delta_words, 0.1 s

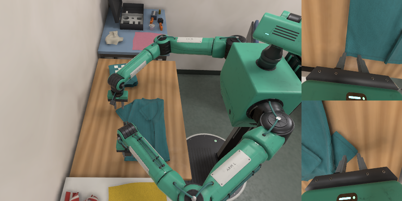R -141 954 756, -1 100 -1, -100 -1 -2, 32. L -59 956 450, 0 100 0, 100 0 1, 35. Base. Camera 999, 4 76 65, 100 -5 0

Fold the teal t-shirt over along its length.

R right 1 down 8 away 1 L left 1 down 8 near 1 close 3 B500500500
